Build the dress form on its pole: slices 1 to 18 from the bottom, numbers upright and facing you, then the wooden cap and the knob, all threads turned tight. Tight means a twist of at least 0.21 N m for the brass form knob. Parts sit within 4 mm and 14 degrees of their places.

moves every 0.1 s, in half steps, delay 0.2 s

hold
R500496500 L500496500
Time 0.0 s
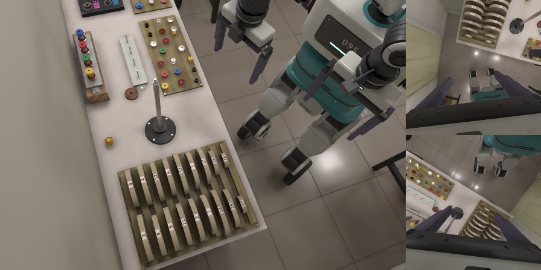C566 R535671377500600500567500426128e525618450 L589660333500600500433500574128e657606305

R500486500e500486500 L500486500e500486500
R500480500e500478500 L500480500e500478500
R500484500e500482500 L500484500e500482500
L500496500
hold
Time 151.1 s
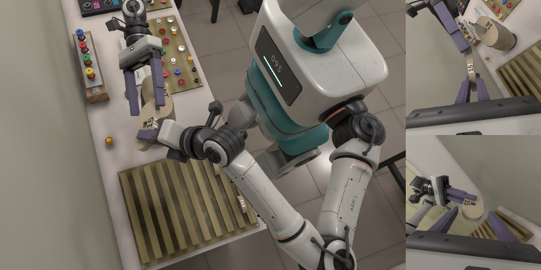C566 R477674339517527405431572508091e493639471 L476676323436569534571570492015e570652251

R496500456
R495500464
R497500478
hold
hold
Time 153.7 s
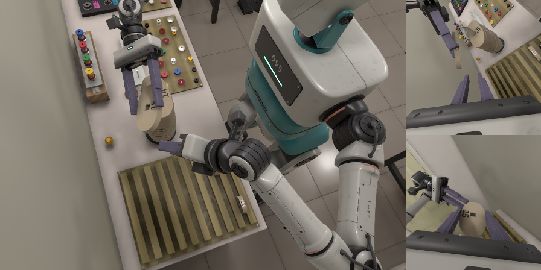C566 R477673341521528406419559499070e492639470 L492680317442574534579562500025e583653246

R506494542496484529500 L566594507512488470500e535518491
R504494544496484529500 L566594507512488472500
R504494544498484529500 L566594509512488472500
R504494542498484529500 L564592509512488472500
R504494542496484531500 L564592507512488472500
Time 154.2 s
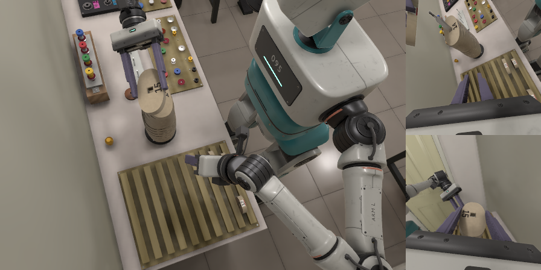C566 R478671353526532409407533485070e497641478 L510706318459583538591538515025e593659244

R504494544496484531500 L566592507512488472500
R506500542498484529500 L564592509512488472500
R505508538498486527500 L560594510511490474500
R502522526498490516500 L546598512509492479500
R502534514499494508500e503504504 L532596516506494483500e492528503
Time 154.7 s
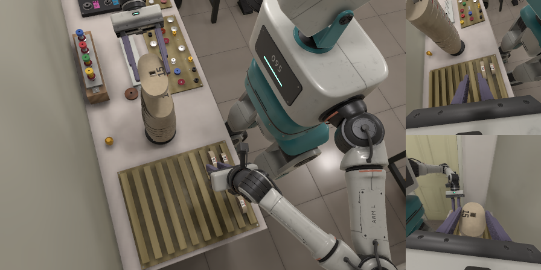C566 R480671364530537412405506470070e502643485 L527731321476586545595511529025e601667243

R501526504 L516578514503496490500
L504556512
L501530506
L498510502
hold
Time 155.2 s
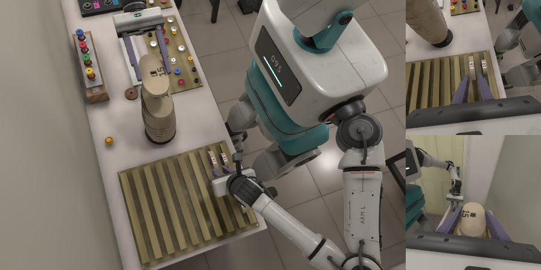C566 R480676367531538413406500467070e504645486 L533752325483586548594500533025e600674245

hold
R502502498496500499500 L499508506
R502506498494502497500 L496520513
R502516500494502497500 L494528515
R502524500 L494528515
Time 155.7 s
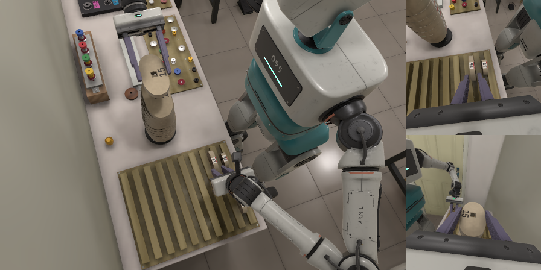C566 R480676366531537412406500467070e503645486 L533754326483586547594500533025e599675245

R500530500 L494526515
R500532500 L494524515500500500487
R500534500
R500536500 L500504502
R500548500
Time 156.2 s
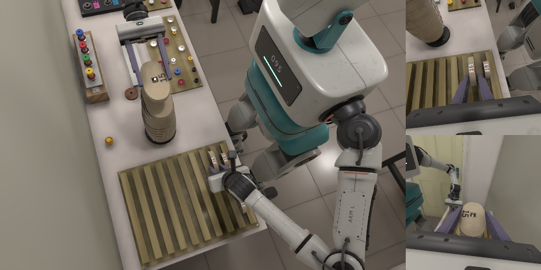C566 R480683366530534411405500468070e503648487 L531761330484586547594500533025e594680247

R500560500 L500500500500500500495
R500558500 L500500500
R500548500
R500530500
R498514500500500500521
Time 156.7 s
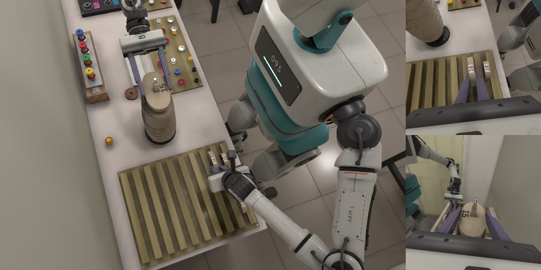C566 R481697366531534411405500467070e502652486 L531761330483587547594500533015e594681247

hold
hold
R500500500
hold
hold
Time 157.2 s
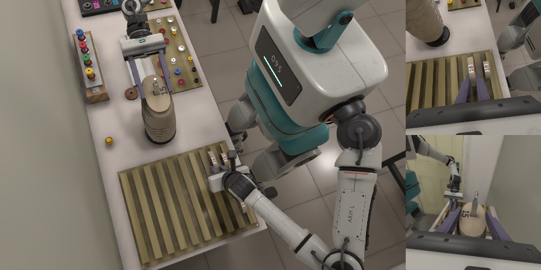C566 R480700366531534411405500467083e501653485 L531761330483587547594500533015e594681247

R498498502 L500496500
R496486515e507490505 L500478500
R492470527500500500490 L500454500
R487448534501502494500 L500424500e508464487
R482436533502506488500 L498402500e503458490
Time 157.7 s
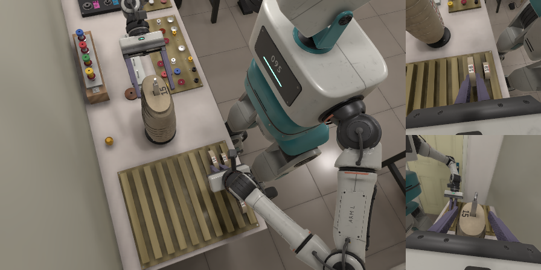C566 R480698368531534411405500468091e501653486 L531757330483587547594500533015e594680247

R487448506503510479500 L490392497501502504500e503458492
R496468472504514471500 L479392497499506508500e497460492
R502478453506516467500 L460398491498510516500e493466495
R501478451504518469500 L442406488499512522500e488468498
R501478451504516469500 L429414485498516527500
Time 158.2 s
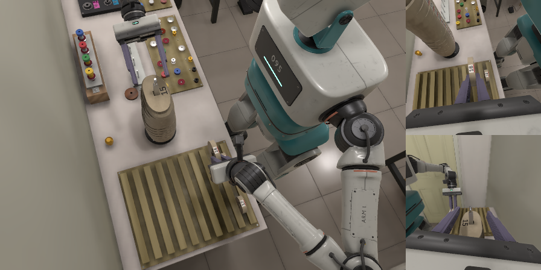C566 R477685369529532410405518476081e504649488 L528730329480586547595505530015e595670244

R499480452504516467500 L421418483498518531500
R499482452504516469500 L417420481498518533500
R502482453504518469500 L415420481497518535500
R502480453506518469500 L417420483497518535500
R500480454506516469500 L417420483497516535500
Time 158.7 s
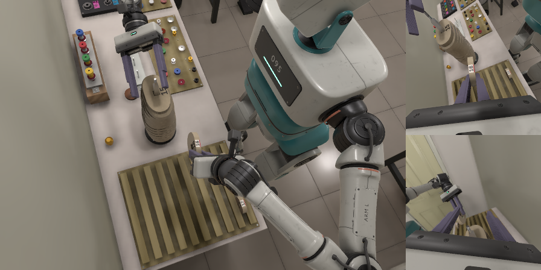C566 R477680356523528407412547492081e500646483 L508707324465580549594531515015e590663244

R499480450504516469500 L417420481497516535500
R499482448504516471500 L419420483496518533500
R499488450501512480500 L420420489496518533500
R498494454501506490500 L425424498496516533500
R496498472 L450448519497510523500
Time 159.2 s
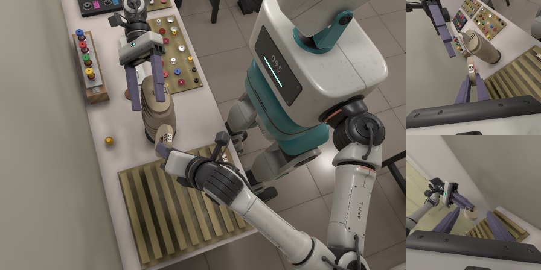C566 R477675342517527405428570507081e495640475 L485685320451569554581559498015e581661246

L479474537500504512500
L496490529
hold
hold
L500502500
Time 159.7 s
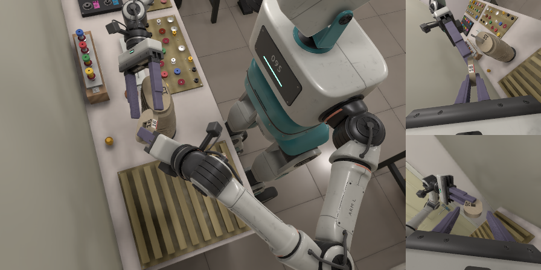C566 R477674338516526405431572508081e492639470 L476675325445562557571570492015e573660249

R500500498 Le500492500
R498500488
R497500476
R495500466
R495500460
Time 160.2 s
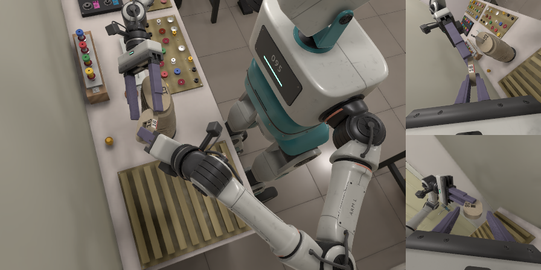C566 R477674336516526405430571508081e491639469 L476675325445562557571570492015e573659249

R497500464e485494466
R496498470498500500500e488498471
R498500484
hold
R500500500
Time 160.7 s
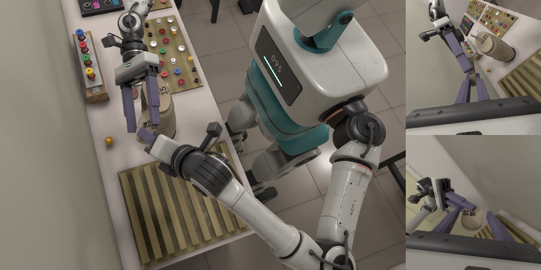C566 R476674327517526405430571507081e487639461 L476676325446562557571570492015e573659249

R500498500500500500476
hold
hold
hold
hold
R498502500500500500495
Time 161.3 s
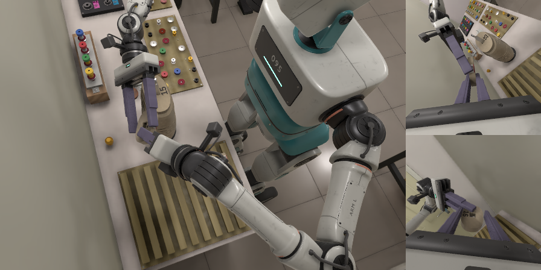C566 R476674327517525405430571507061e487639460 L476676325446562557571570492015e573659249

hold
L502498500500502500500
L502498500500502500510
hold
hold
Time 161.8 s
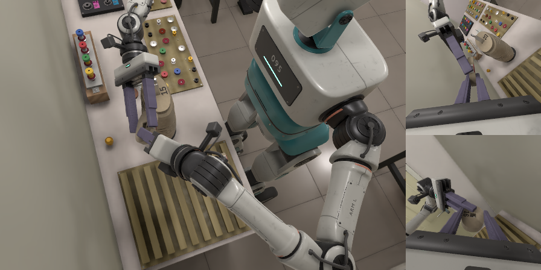C566 R476674326517525405430572507060e487639460 L476676325446562556571570492015e573659249

hold
hold
hold
R502500502 L502500498
R504500514 L510490484
R504498526500500502500 L524480468
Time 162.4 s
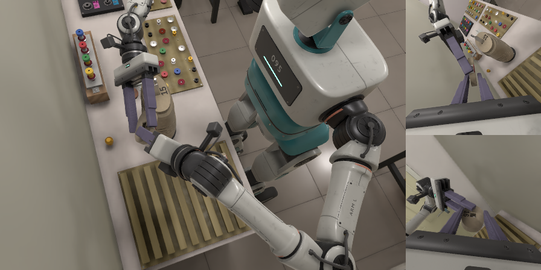C566 R475674327516526405430571507060e487639460 L476675325446562557571570492025e573659249

R505496540499496508500 L546482451501498496500
R507496548498492514500 L563496443503496492500
R506496546499488520500 L572528450504494485500
R505496540499486522500 L575560461505492481500
R505496536497486525500 L576574467507490477500
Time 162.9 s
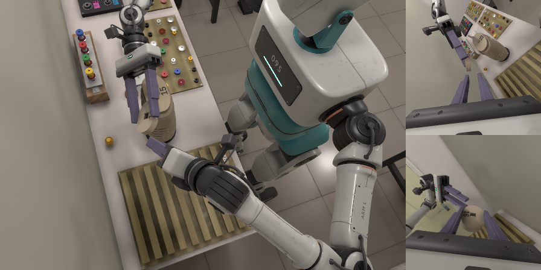C566 R476674335517526405426567505060e490639467 L486673315447563557573568494025e584658245

R503494534497488525500 L577576469509490477500
R505494536497488525500 L577576471507490477500
R505494536497486525500 L577576471507490477500
R505494536497486523500 L575576470507490477500
R503494534497488523500e515498518 L575576470507490477500
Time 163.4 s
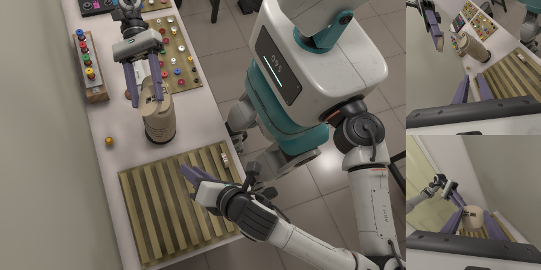C566 R478672345522529407413549494060e495640475 L506691306454569556585552505025e606661243

R503494534497488525500 L577574469507490477500
R505496536499486524500 L577574469507490477500
R505496536499486524500 L577574471507490477500
R503494536497488525500 L577574469507490477500
R503494536497488523500 L577574469507490477500
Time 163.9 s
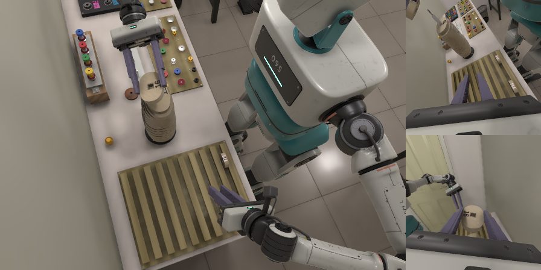C566 R479671355527532409406528482060e499641480 L527712298463573557593533517025e626659246

R505498536497486523500 L575576470507490477500
R502508532497488523500 L575576472507490477500
R502518528499490520500 L571578474505490477500
R502524518500492512500 L555586486503492481500
R501526508 L536592499502494488500
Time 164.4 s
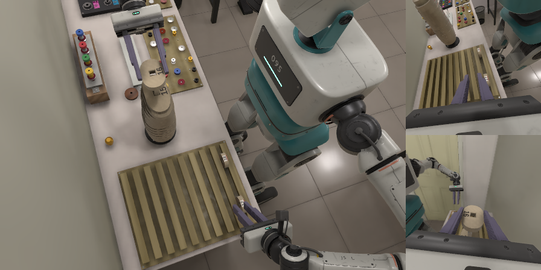C566 R480671364530536412405505470060e503644486 L548732290473576560595511529025e636655250

R498520502 L517580508501498492500
L503556510
R500500500 L499530508
hold
hold
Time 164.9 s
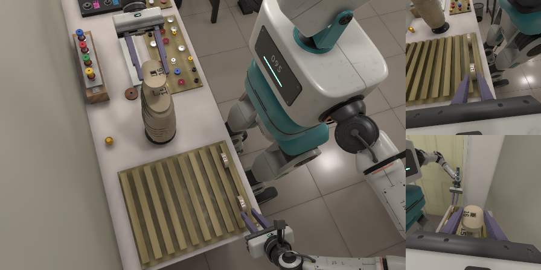C566 R480676367531537413406500467060e503646487 L556753289479577561595500533025e632659248

hold
hold
R504510497498500500500 L495510511
R505522495 L493522521
R502530498498500500500 L492528527
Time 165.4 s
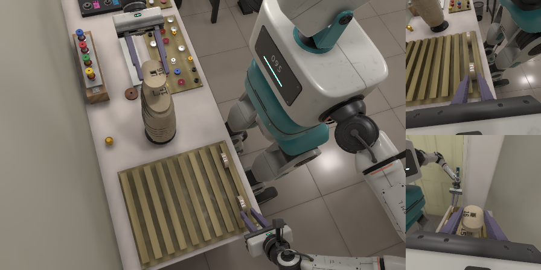C566 R480676367531538413406500467060e503646487 L556754290479577560595500533025e632659248

R500530500 L491528523500500500487
R500532500 L496518515
R500534500e495500495
R500538500
R500542500
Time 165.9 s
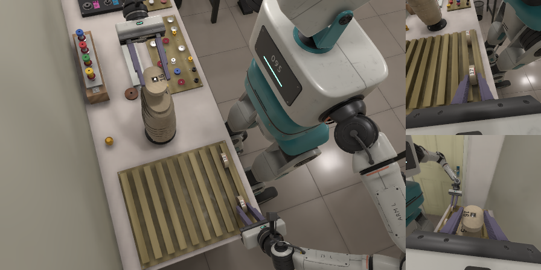C566 R481683366531536412406500467060e503648486 L554760295479577561595500533025e628663247

R500546500
R500542500
R500528500
R500514500500500500521 L500500500500500500495
hold
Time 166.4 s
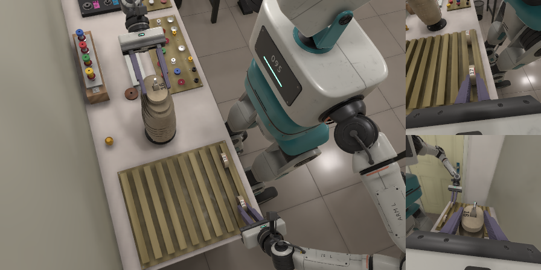C566 R481694366531536412406500467060e501650485 L554760295479577560595500533015e628663247

R500502500
hold
hold
hold
R498498502 L500496500
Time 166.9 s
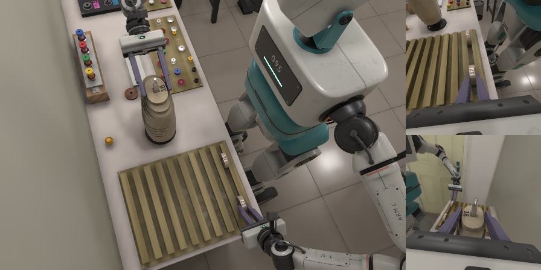C566 R481696366531536412406500467078e501651485 L554760295479577560595500533015e628663247

R494484515 L500478500
R490468528500500500492 L500454500
R487448536499504494500 L500426500
R484436532500508486500 L498404500
R488448504499512478500 L489394506503502504500
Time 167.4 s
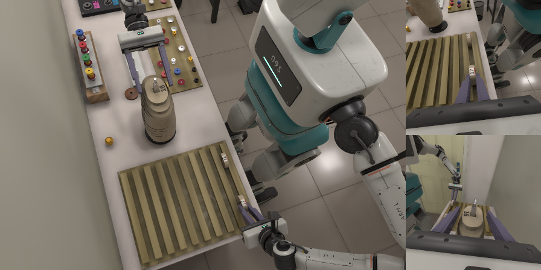C566 R479693369531536412406500467081e503651487 L554755295479577560594500533015e630661247

R496468470498516470500 L475396509501504508500
R501478451497518466500e488486487 L454404514500508512500
R501480451500520468500e488488487 L436414521500510518500
R500480454500520468500e488494487 L423424525501512522500
R502482453498520468500e488494487 L415430528499514524500
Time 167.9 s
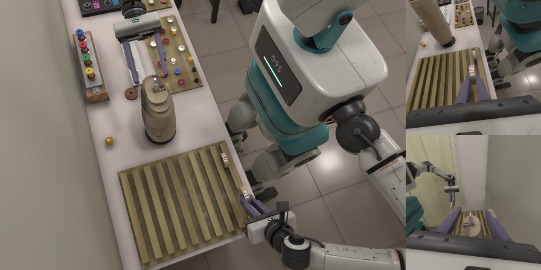C566 R477681367527529408405521479073e504649488 L549729297476577560595506530015e636654250

R500482454498520468500 L411434528498514527500
R500482454498518468500 L411434526498512527500e433520481
R500482454498518468500 L411434528498512527500e427510484
R500482454500520468500 L411434526498514527500e422510489
R499480452500520470500 L413434526497514525500
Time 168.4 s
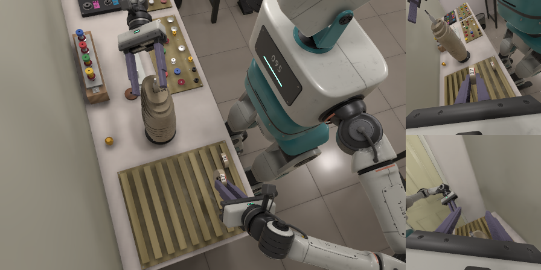C566 R477676355518521404413549495073e501647484 L526709304468571562595527518015e621661245

R499482450498518472500 L413436528497512525500
R497490450497512478500 L413434528498512527500
R498494454498506488500 L413434528500514526500
R496496472 L413432526498514527500
R499498490 L413434528498512527500
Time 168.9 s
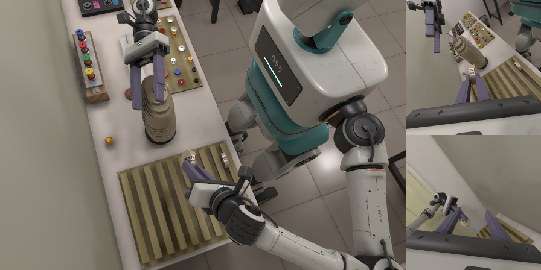C566 R477672341507517402429570507073e496645477 L502691311461565565587549504015e599663243

L418436535497510525500
R500500502 L427442542499510522500
L454462547498508516500
L482482547
L498494531
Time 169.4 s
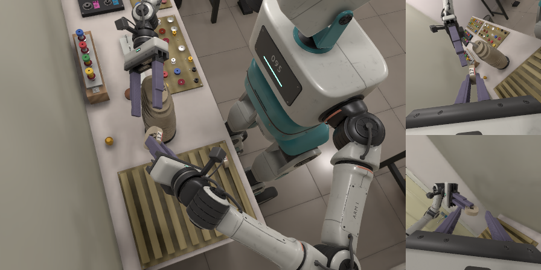C566 R477671337506517402431572508073e493645474 L480674321455557569574567493015e576662248

hold
hold
hold
R497500480 L500500500
R497500460500502498500
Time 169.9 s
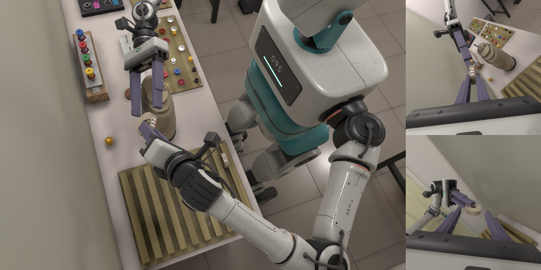C566 R477671337506517402430571508073e494645474 L478672327454555570571570491015e572661250

R495500452
R494500458
R496498474
hold
hold
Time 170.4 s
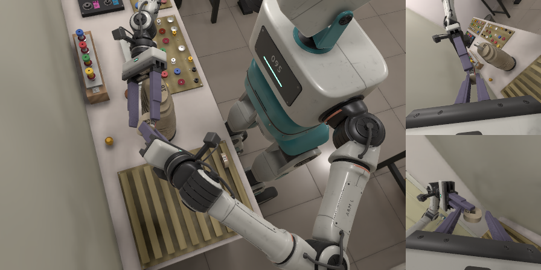C566 R476671328506517402431572508073e489645467 L478672327454555570571569492015e572661250

R500500502500500500476
R500500500
hold
hold
R498500500500500500495
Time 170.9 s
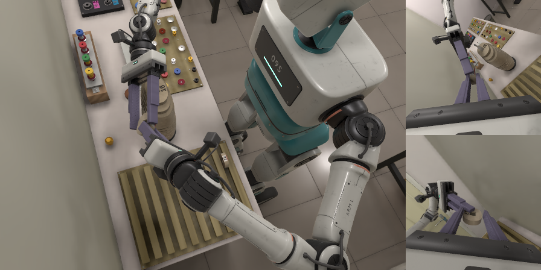C566 R476671327506517402431572508053e488645466 L478672327454555570571569491015e572661250

hold
L500500500500500502510
hold
hold
hold
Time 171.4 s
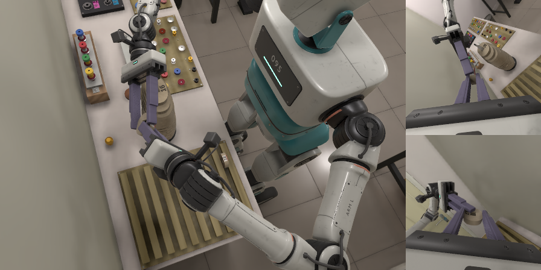C566 R476671327506517402431572508052e488645466 L477672327454555570571570492015e572661250

R502500502 L502498498
R504500516500500502500 L512490482
R504500532499500504500 L523484464500500498500
R506498544497494510500 L542490452501498494500
R507500550498490518500 L558508452503494490500
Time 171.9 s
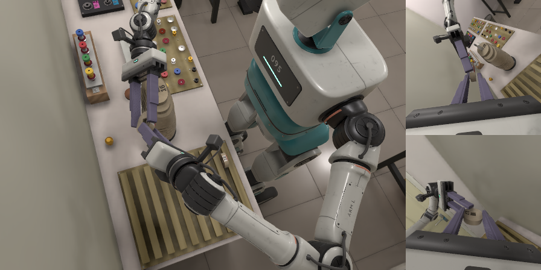C566 R476671330506517402430571508052e489645467 L479670324454555570571570492025e573661249

R506498546499486522500 L569546472502490482500
R506496542497484525500e517496524 L570576498503488475500
R503498538498486527500 L568588511502486473500
R503498538498486527500 L568590513502486473500
R505498538498486529500 L568590513502486473500
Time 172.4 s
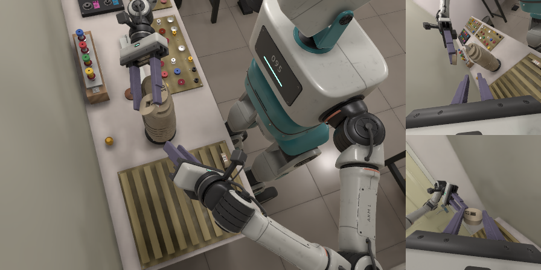C566 R477670342513516402418557499052e495646476 L496681318457560567581558500025e589662244

R505498538498484529500 L568590513502488473500
R503498538498484527500 L568590513502488473500
R503498538498486527500 L568588511502486473500
R505498538498486527500 L570588511502486473500
R505498538496486527500 L570588513502486473500
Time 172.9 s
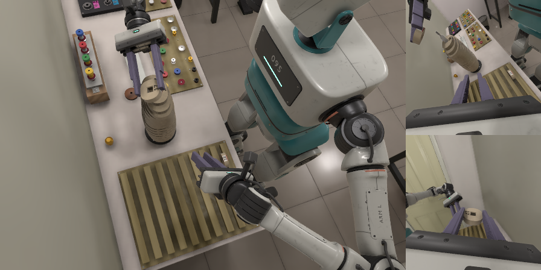C566 R478670352522518404407534486052e499647482 L514705321464568563592537512025e604665243

R503498538498484527500 L568588513502486473500
R503500538498486527500 L568588513503486475500
R505506536497486525500 L568590513503486475500
R505516534497488523500 L564592513503488475500
R501528522498492514500 L549596518501490480500e494516501
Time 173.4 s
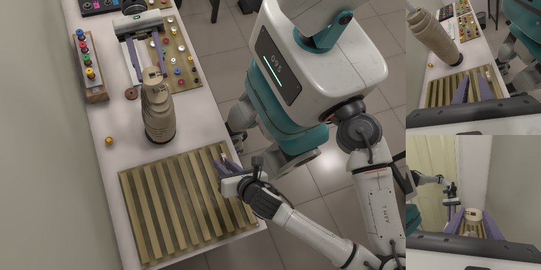C566 R480670363529522407404509472052e503649487 L533729325472574561595514526025e614667244

R499532508499496506500 L531596520500494486500
R500522502 L513578518501496492500
L502558516
L499530508
hold
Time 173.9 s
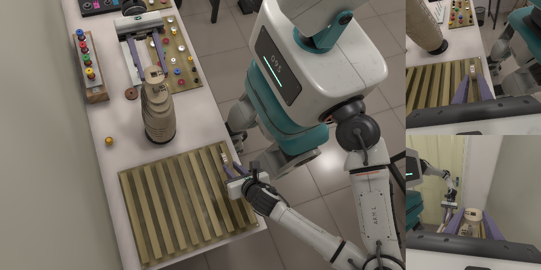C566 R480676367532524408406500467052e504651488 L542753329479576561594500533025e613673245

hold
hold
L500500500
R500502500 L498502502
R500510502 L495510511
R500522502502498500500 L495520519
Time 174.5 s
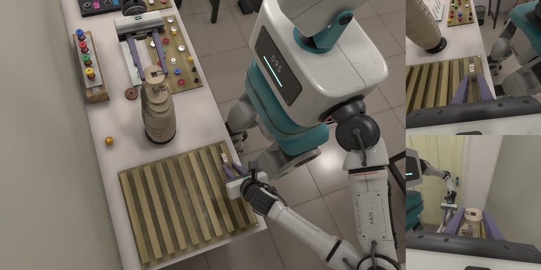C566 R480675367532524408405500467052e504651488 L542755330478576561594500533025e611675245

R500528502 L493526523
R500530500e498500498 L493524519500500500487
R500530500e498500498 L495514511
R500530500e498502498
R500532500 L500502500
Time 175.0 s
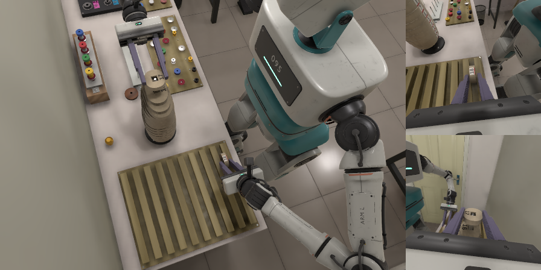C566 R480682367532525409406500467052e503652488 L541761335479576561594500533025e606680246

R500530500
R500530500
R500526500 L502502500500500500495
R500518500
R500512500500500500521
